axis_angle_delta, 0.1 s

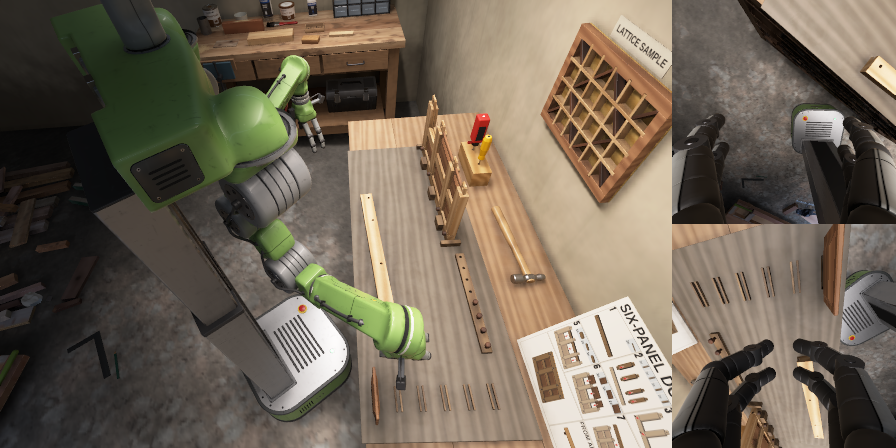R 200 -452 188, 24 5 -97, -72 68 -14, 21, tips 18 -19 147, 18 18 146, -18 18 147, -18 -18 147. L 425 314 230, 0 0 -100, 0 -100 0, 126, tips 18 74 147, 18 -74 147, -18 -74 147, -18 74 147. Base. Camera -31 -602 989, 31 54 -78, 81 -58 -8

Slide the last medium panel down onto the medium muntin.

right position: -5.7 -1.1 -1.8; rotation: -0.25 0.86 0.44 7.6; gripper: 2.1; thumb: 0.0 0.0 0.0; index: 0.0 0.0 0.0; middle: 0.0 0.0 0.0; ring: 0.0 0.1 0.0
left position: 0.0 0.0 0.0; rotation: 0.95 -0.32 -0.05 0.1
base: 0.0 0.0 0.0
